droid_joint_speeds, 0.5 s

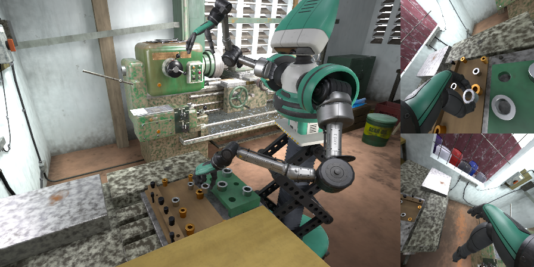R joints 109 47 -49 103 77 -115 47, 456 -202 586, 0 0 -100, 100 0 0, 96, tips 15 -12 123, 21 106 124, 4 106 125, -13 107 122, -28 104 102. L joints 20 46 -29 110 44 -59 3, 480 184 89, 0 0 -100, -85 53 0, 30, tips 15 -24 124, 24 -69 125, 6 -70 125, -10 -41 57, -22 -41 52. Torso joints 255. Base. Camera 581 959 683, -9 -90 -42, -99 10 -1

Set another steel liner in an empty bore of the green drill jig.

[0.00, 0.00, 0.00, 0.00, 0.00, 0.00, 0.00, 0.00, 0.000, 0.000, 0.000, 0.000, 0.000, 0.000, 0.000, 0.000, 0.000, 0.000, 0.000, 0.000, 0.000, 0.000, 0.000, -0.03, -0.23, -0.23, 0.23, -0.39, -0.16, 0.27, 0.84, 0.000, 0.000, 0.000, 0.000, 0.000, 0.000, 0.000, 0.000, 0.000, 0.000, 0.000, 0.000, 0.000, 0.000, 0.000, 0.000, 0.000, 0.000, 0.000]
